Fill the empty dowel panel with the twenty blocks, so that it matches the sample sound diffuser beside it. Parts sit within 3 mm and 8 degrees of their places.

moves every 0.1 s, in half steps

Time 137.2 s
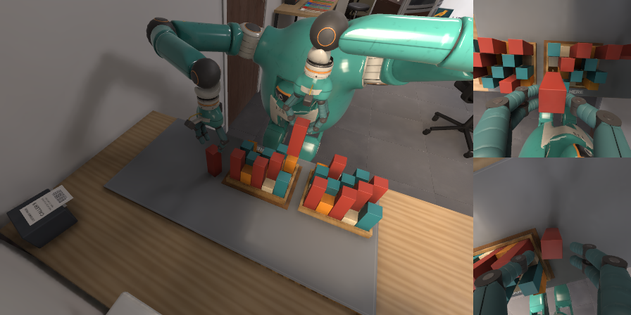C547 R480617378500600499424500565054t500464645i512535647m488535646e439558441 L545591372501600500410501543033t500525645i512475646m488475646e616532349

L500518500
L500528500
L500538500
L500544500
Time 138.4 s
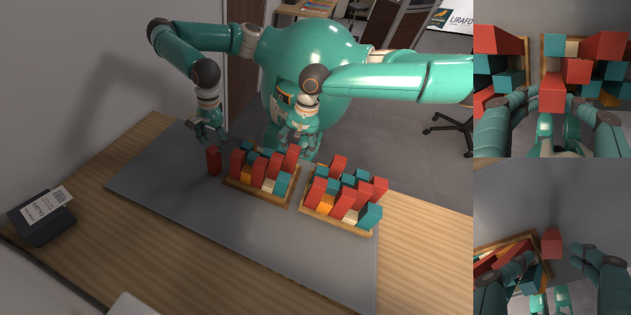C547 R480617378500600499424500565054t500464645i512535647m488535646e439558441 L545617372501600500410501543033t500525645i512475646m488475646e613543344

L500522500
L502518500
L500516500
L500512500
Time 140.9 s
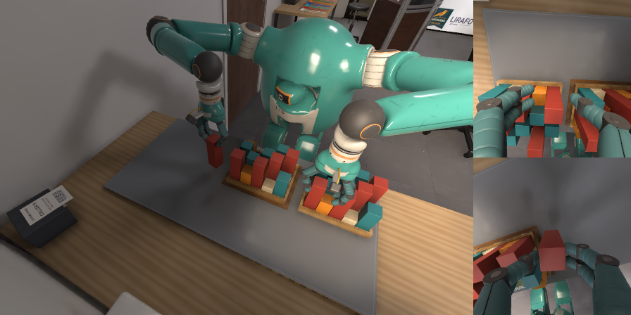C547 R482611380500600500424500565033t500475645i512525646m488525646e439556441 L555614327500600500410500543054t500536645i512465647m488465646e628549343

R545414545500490500500e508452512 L518550428
R560428550500488500500e511456505 L510544457
R571440549502484500500e516462491 L502532482
R585456542502482498500e525470473 L501520494
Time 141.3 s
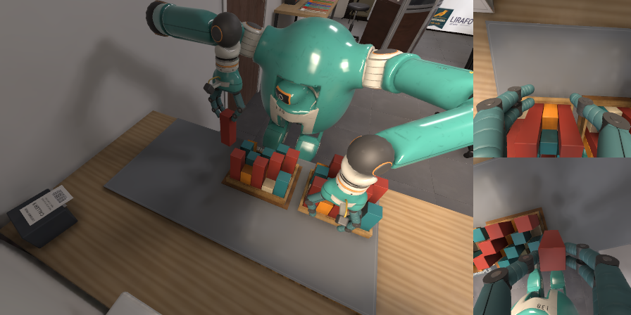C547 R495595390500600499418500558033t500475645i512525646m488525646e442547442 L558624316501600500410500543054t500536645i512465647m488465646e627554342

R594468527500482498500e535474455
R602482513500482500500e545478438 L500500500500498502500
R598498502502484500500e552482432
R575512494502488498500
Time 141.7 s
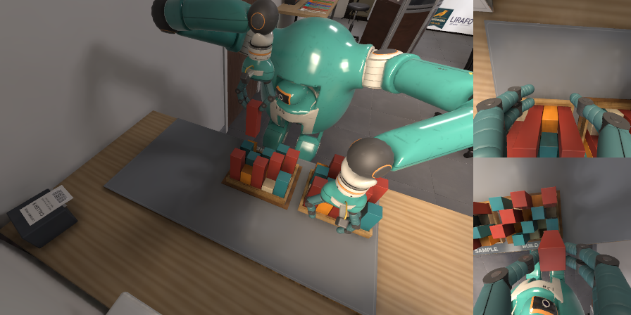C547 R516591394499600500411499546033t500475645i512525646m488525646e451542430 L558624316500600500409500542054t500536645i512465647m488465646e628554342

R546518494500492498500
R521522497
R506520499
R500514500
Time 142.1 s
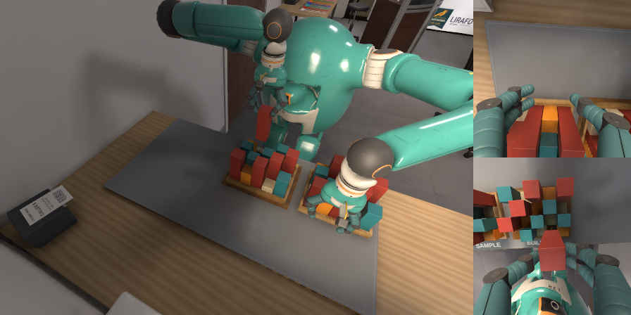C547 R522595393500600500410500543033t500475645i512525646m488525646e455543424 L558624316500600500409500542054t500536645i512465647m488465646e628554342

R500508500
hold
hold
hold
R501506496500500502500
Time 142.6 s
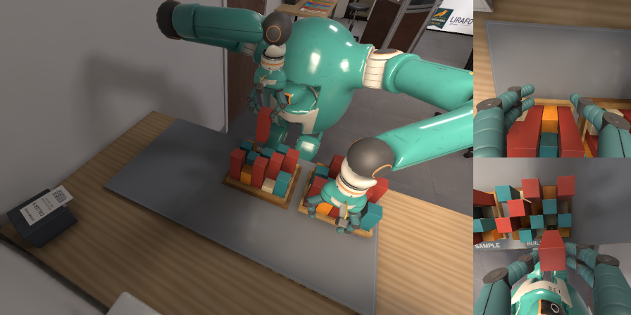C547 R522596393500600500410500543033t500475645i512525646m488525646e455544424 L558624316500600500409500542054t500536645i512465647m488465646e628554342

R501514494501500504500
R503516497
R500518498
R500530500
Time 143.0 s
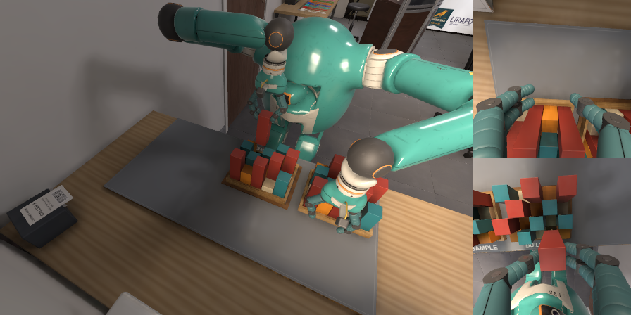C547 R523600392498600500410498543033t500475645i512525646m488525646e455545422 L558624316500600500409500542054t500536645i512465647m488465646e628554342

R500544502
R500550502
R500552502
R500552500e497524493
